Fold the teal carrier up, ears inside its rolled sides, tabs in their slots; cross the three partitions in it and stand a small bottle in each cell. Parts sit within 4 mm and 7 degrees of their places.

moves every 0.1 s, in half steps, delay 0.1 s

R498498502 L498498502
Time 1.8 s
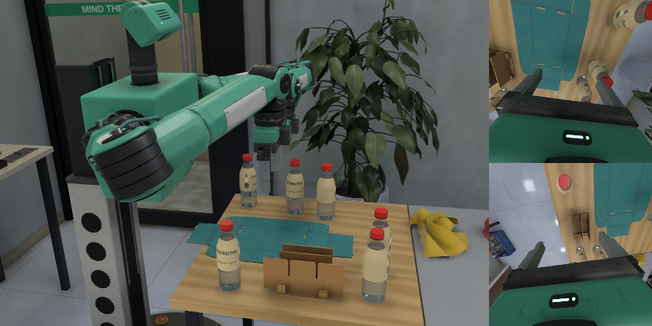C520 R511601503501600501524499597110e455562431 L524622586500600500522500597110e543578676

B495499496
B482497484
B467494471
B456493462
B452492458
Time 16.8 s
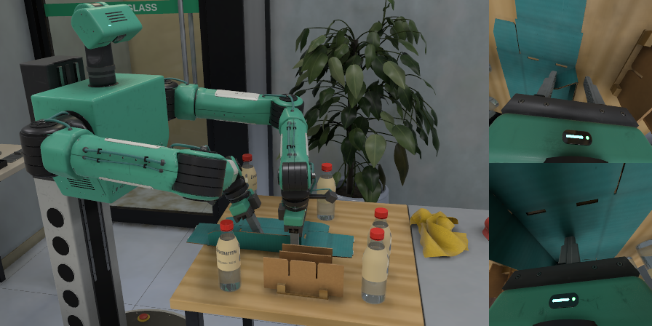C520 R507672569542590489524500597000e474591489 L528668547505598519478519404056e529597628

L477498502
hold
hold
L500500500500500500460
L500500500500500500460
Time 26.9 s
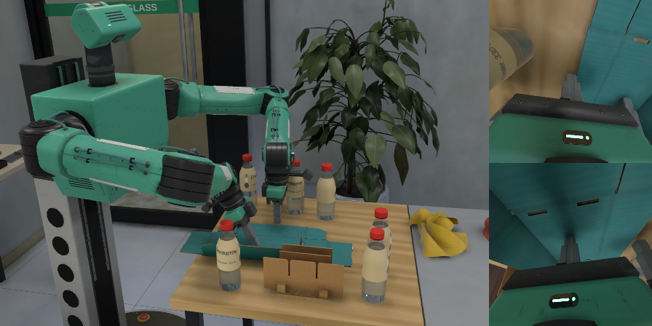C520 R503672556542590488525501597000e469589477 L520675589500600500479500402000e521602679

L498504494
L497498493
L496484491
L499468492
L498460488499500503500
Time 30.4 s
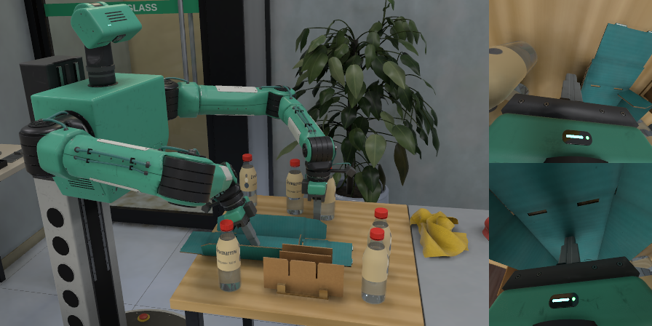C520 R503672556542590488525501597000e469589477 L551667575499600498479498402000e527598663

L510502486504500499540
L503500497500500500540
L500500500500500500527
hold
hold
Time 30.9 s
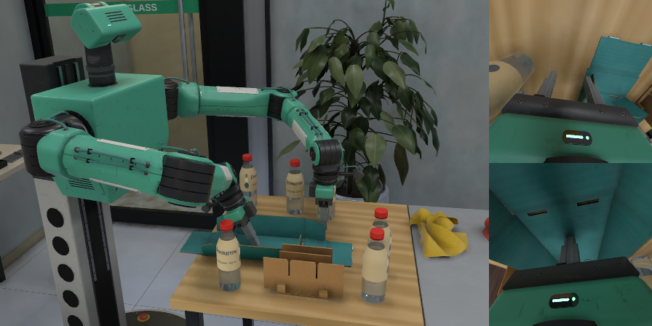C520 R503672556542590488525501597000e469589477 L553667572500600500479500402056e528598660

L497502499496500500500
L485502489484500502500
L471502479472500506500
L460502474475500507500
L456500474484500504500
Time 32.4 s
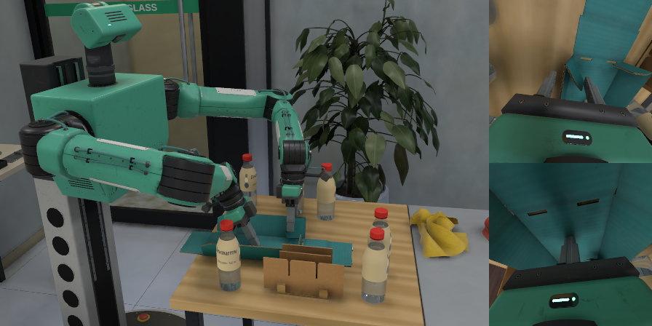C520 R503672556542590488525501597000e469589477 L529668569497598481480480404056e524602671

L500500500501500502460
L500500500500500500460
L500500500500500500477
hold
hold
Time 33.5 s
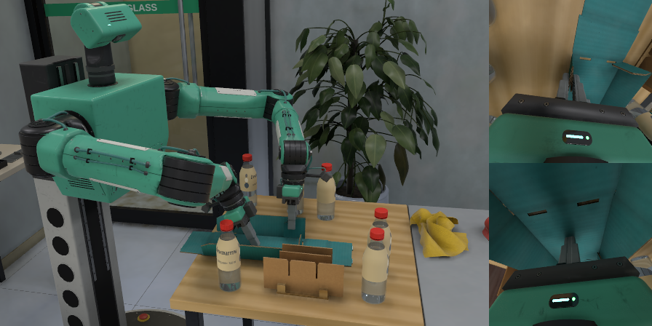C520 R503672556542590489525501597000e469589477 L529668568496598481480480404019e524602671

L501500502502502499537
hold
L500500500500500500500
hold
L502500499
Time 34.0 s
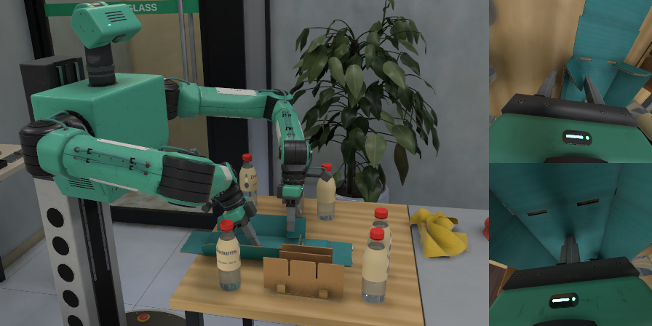C520 R503672556542590488525501597000e469589477 L529668569496598481480481404056e525602671

L517498494
L532496488
L540494487
L543492488
L541484491502500499500
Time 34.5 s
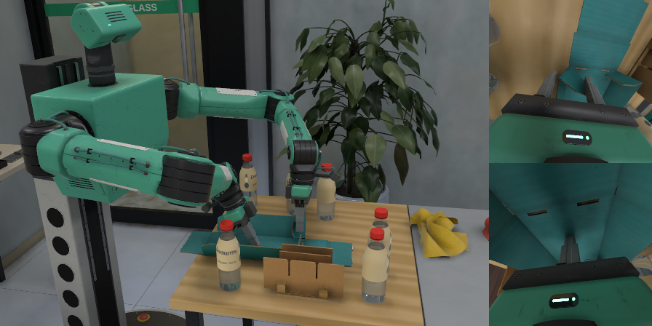C520 R503672556542590488525501597000e469589477 L538666566496598481480481404056e526602667

L538472492504500499500
L527450492510500498500
L508436488517500500494
L480452480519502512500e515468443
R499518503 L453478473518502525477e512488436
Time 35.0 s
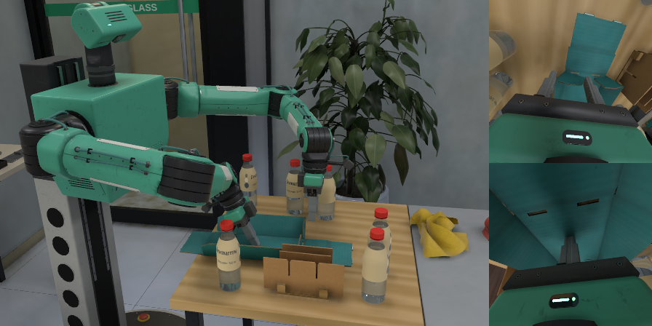C520 R503672556542590488525501597000e469589477 L541654562492599493479491403050e529595658

R499500503 L441492469516502532500e508502437
R498478505503498503500 L437498468515502533484
R492456514504498509500 L433504470515502533500
R483444523503498518500 L432514472514502531483
R480450531502500527500 L443540485508500521500
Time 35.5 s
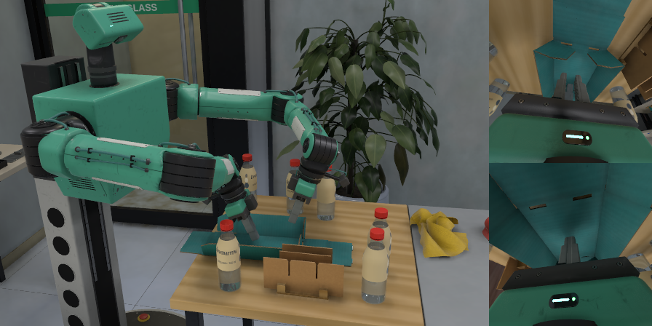C520 R502664559535593491523501597000e469584478 L525655554462592507479499402000e530598641

R477460536502502533500 L458562496504500509500
R476462539503502535500 L472568504
R473464542502500533500 L478564504e494528500
R460470553502500529500 L485548501
R449478568502502523500 L492530501
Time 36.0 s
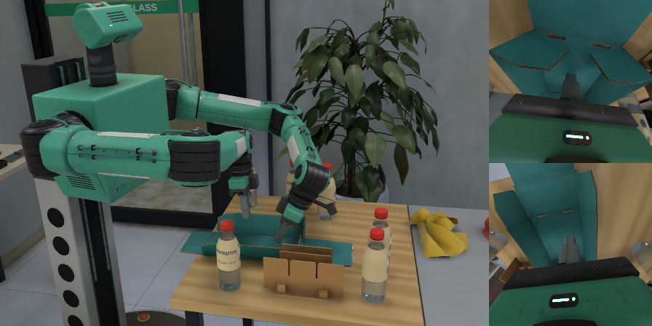C520 R494654571504600493522506597000e473581486 L517672554458590509479500402000e528607640

R442490578 L498522501
R440502578499500503500 L498520501
R446518567498500501500 L498516501
R460536552496500501500
R478554527494500502500
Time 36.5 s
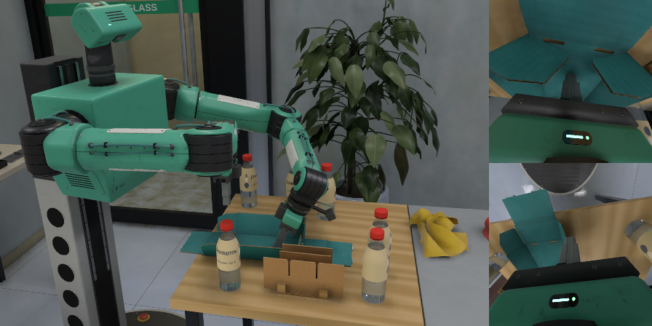C520 R479657591498600491523509597000e479584505 L517674554458590509479500402000e528609640

R494562507493500503500
R496546489494500502500
R495526481497500499540
R496510484499500498540
R497502493500500500540
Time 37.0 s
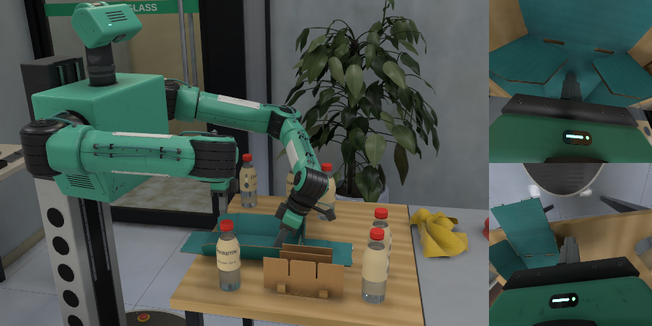C520 R478668589497599486523514596000e479589507 L517674554458590509479500402000e528609640

R499500498500500500540
R499498498500500500540
R499498498500500500540
R499500498500500500537
R499500498
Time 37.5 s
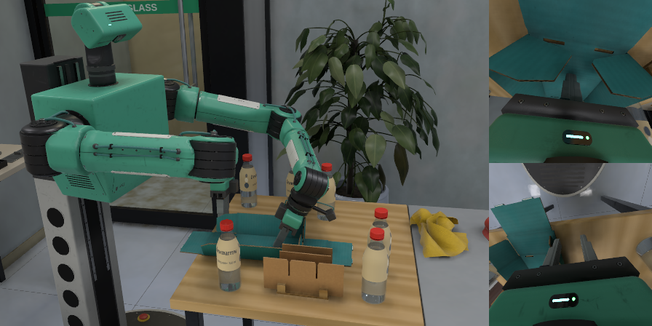C520 R478668589497599486523514596056e479589507 L517674554458590509479500402000e528609640

hold
hold
R500498496
R507496480496500501500
R516494464493500503500
R524494455493500503500
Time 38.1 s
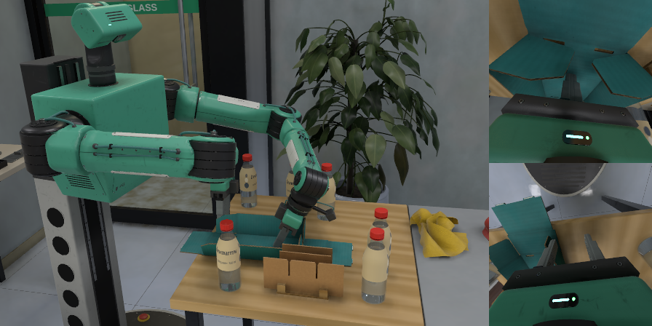C520 R479667587496599484523516596056e479588505 L517674554458590509479500402000e528609640

R531498456
R537500463
R541500472
R544500479
R546500487
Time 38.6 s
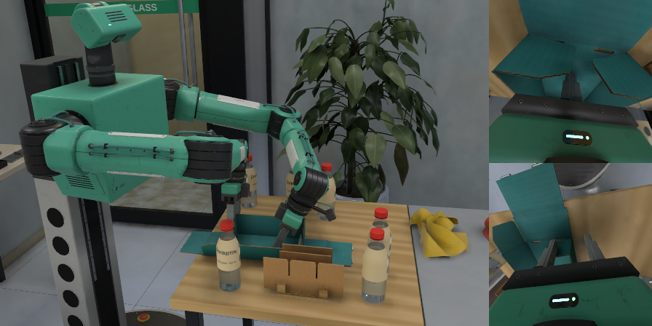C520 R489667577495598482523519596056e478587499 L517674554458590509479500402000e528609640

R544500492
R537498497
R521498499
hold
R500500500499500498500
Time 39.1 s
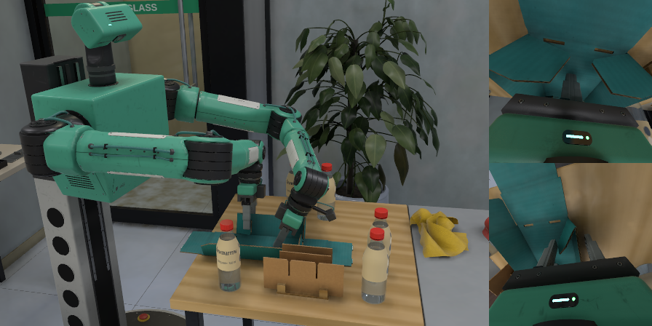C520 R498666576495598482522519596056e478587499 L517674554458590509479500402000e528609640

R499500498499500498460
R497500499500500500460
R497500499500500500463
hold
R500500500
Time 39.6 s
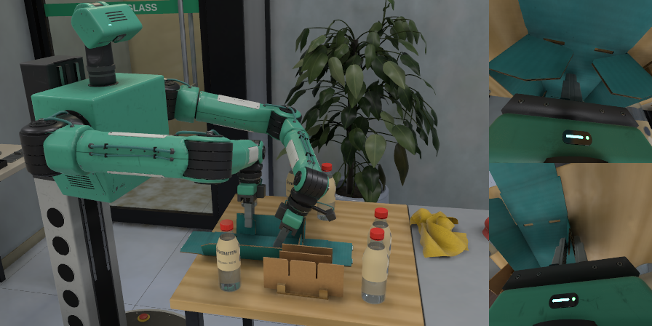C520 R498666576496598481523519595010e478587500 L517674554458590509479500402000e528609640

hold
R500500500500500500497
hold
hold
R500500500502498499540
R500500500502498499540
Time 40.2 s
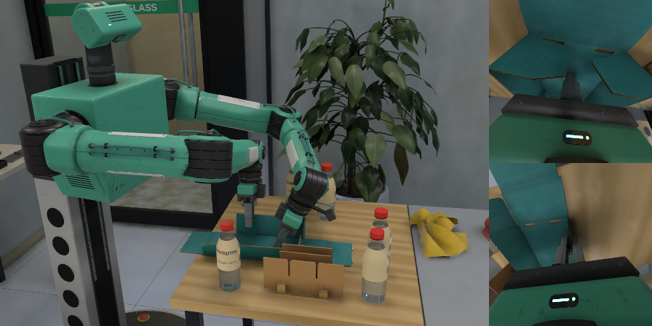C520 R498666576496598480523520595009e478586500 L517674554458590509479500402000e528609640

R500500500502500499540
R500500500502500499520
hold
R497498499
R487498499
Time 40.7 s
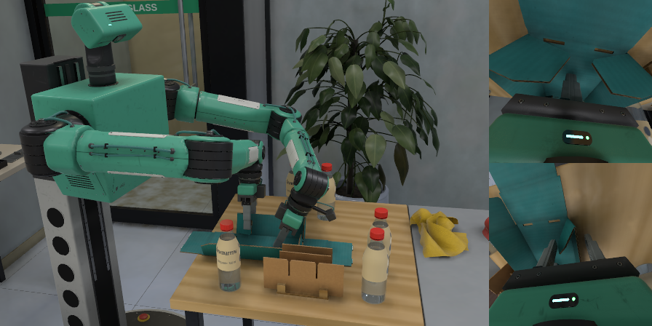C520 R498667576496598481522519596056e478587500 L517674554458590509479500402000e528609640

R470498500
R460496502
R456494504
R458488507
R459478509504500500500
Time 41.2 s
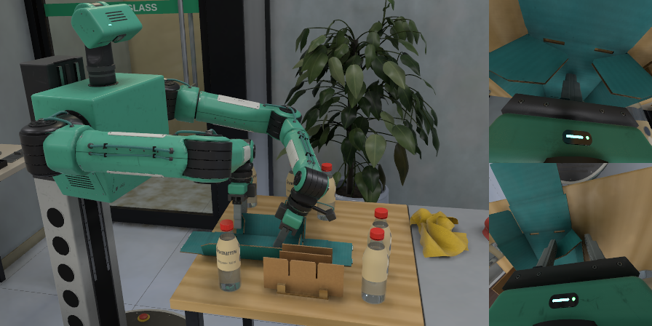C520 R490666576496598481522519596056e478586499 L517674554458590509479500402000e528609640

R463460505508500499500
R473440497514500497500
R476442475518500497493
R470466437516500498500
R462488412513500500487
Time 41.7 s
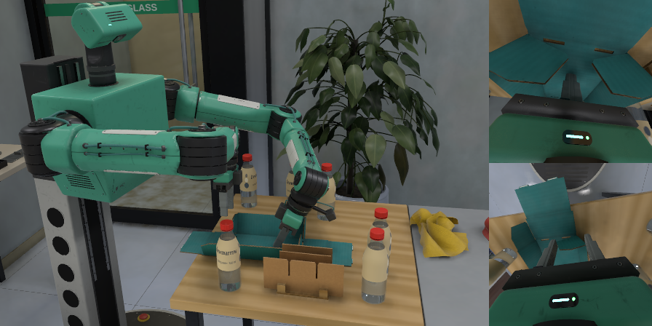C520 R480653574499600492522508597049e472580484 L517674554458590509479499402000e528609640

R460498404510500498500e437498389
R460500404510500498487e426500389
R461500401510500498500e414504389
R463508407510502498487e407506396
R465522419513500500500
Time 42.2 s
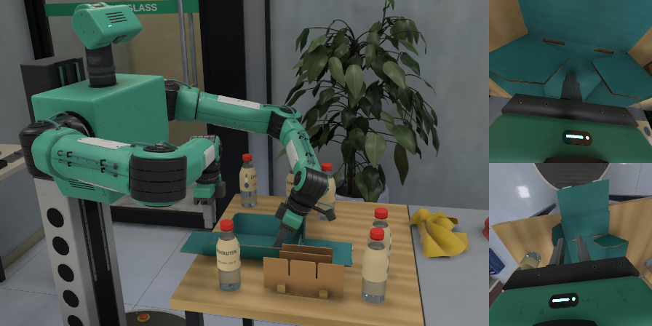C520 R470653547502600503522497597013e450581453 L517674554458590509479500402000e528609640

R476540443511500500490
R489560472510500498500
R497560499507500497500
R502542516504500499500
R505520519502500499540
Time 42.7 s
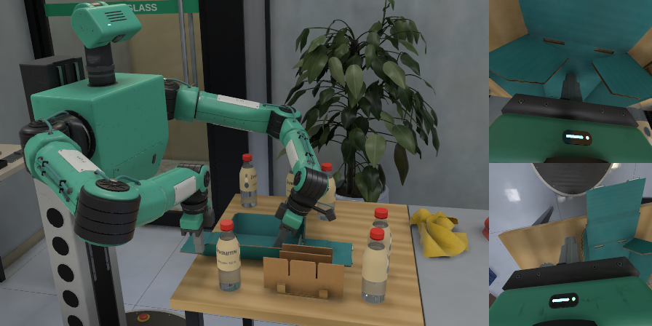C520 R466665537503599512522487597000e438590444 L517674554458590509479500402000e528609640

R504506509502500499540
R501500502500500500540
R500500500500500500529
hold
hold
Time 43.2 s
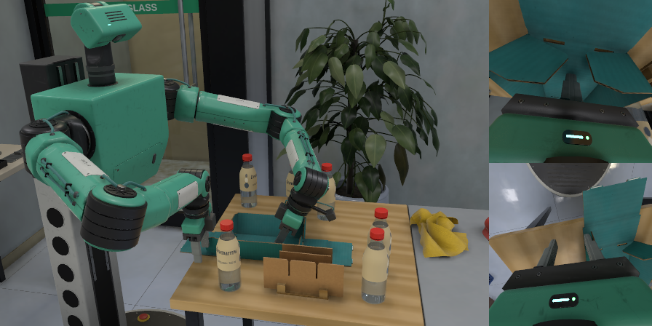C520 R467668539503599514522486596056e440592445 L517674554458590509479500402000e528609640

R507498508502500499500
R522494519506500498500
R536494527508500499500
R542496527506500500500
R546498519
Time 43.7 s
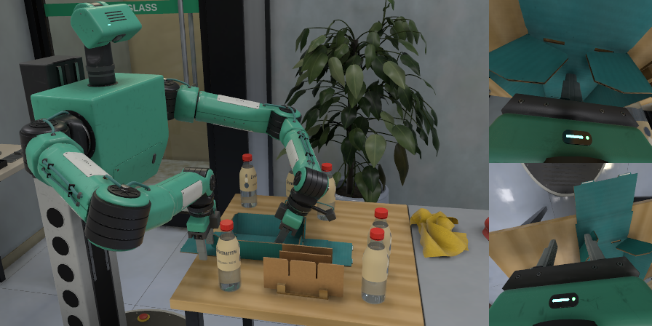C520 R471667543504598517522482596056e442593447 L517674554458590509479500402000e528609640

R549500511 L498516501
R549500501
R548500491e509494507
R544500486e506490504
R539500485
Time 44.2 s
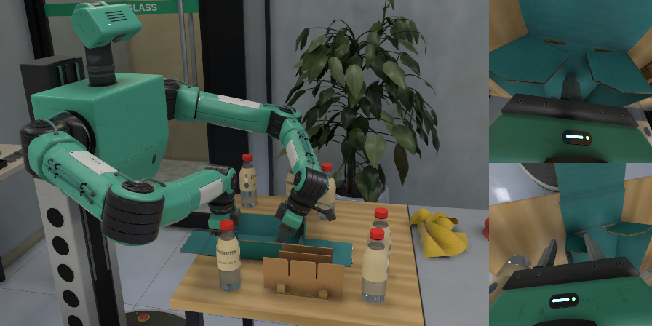C520 R485666544504598518522481596056e448592451 L517674554458590509479500402000e528609640

R528500489
hold
R502500499
R499500498499500498460
R499500498499500498460
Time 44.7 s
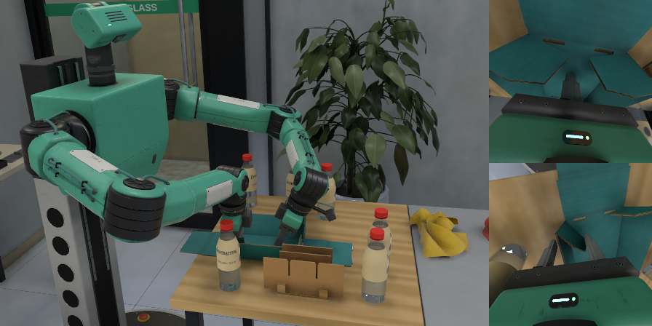C520 R490666543504598518522481596056e448592451 L517674554458590509479500402000e528609640

R500500500500502500460
hold
R498500501500500500500
hold
R498500501500500500497
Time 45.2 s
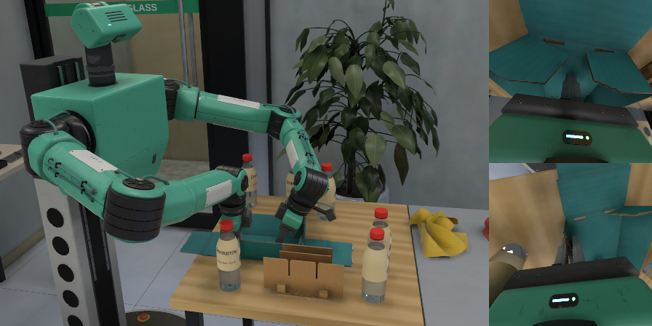C520 R490666542505598518522481596009e448592451 L517674554458590509479500402000e528609640

hold
hold
R498500501500500500540
R498500501500500500540
R500500500500500500539
hold
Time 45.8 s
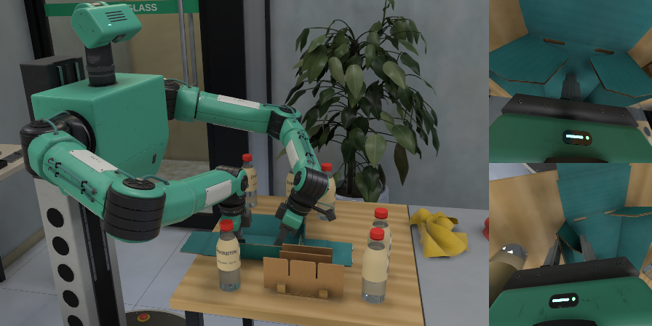C520 R490666543504598518522481596056e448592451 L517674554458590509479500402000e528609640

hold
hold
R491498504
R474498512
R464496513
R460494513
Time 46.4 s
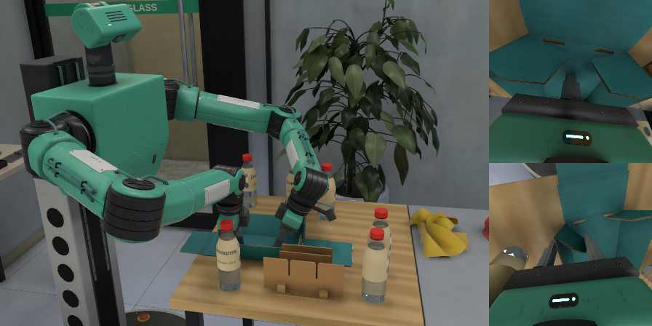C520 R487666544505598518522481596056e448592451 L517674554458590509479500402000e528609640

R459490511
R459486509
R464468507494500502500
R477444507486502503500
R482444513485514506496
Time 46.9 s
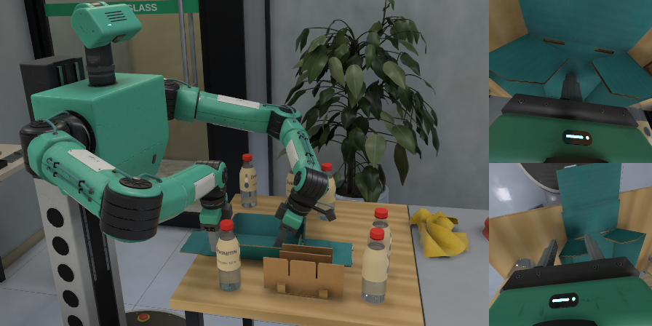C520 R476660547504599515522485596056e449587452 L517674554458590509479500402000e528609640

R472466523490534508500e530468529
R466490528494550507492
R464504529496558506500
R464512529498560505492
R464512530497560503500
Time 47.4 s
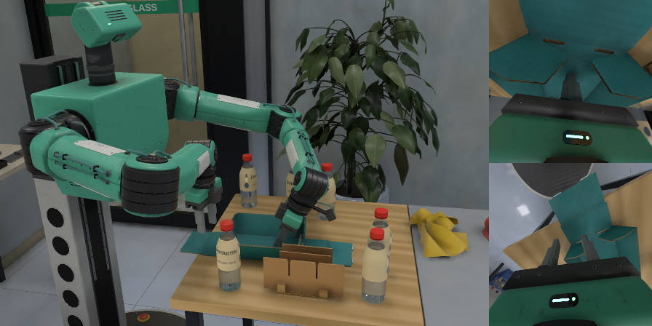C520 R468655553502600506559494580036e457585460 L517674554458590509479500402000e528608640

R466512530497560503493
R464512529499560503500e523520532
R464512529499560503493e523518532
R464512529497560503500
R464514529497560503492
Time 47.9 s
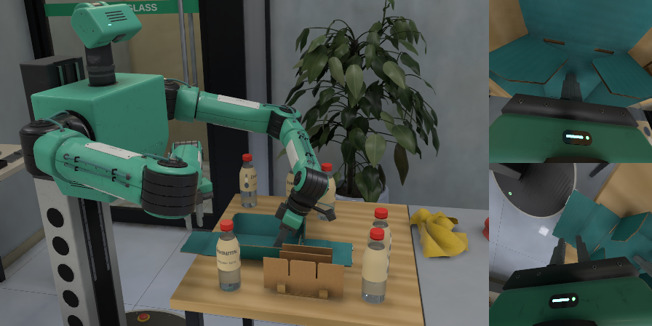C520 R458659562501600503594498535022e464591470 L517674554458590509479500402000e528609640

R464514529498560501500
R466512528498558501495
R467510527498554501500
R475508518498540501493
R488504507498518501500
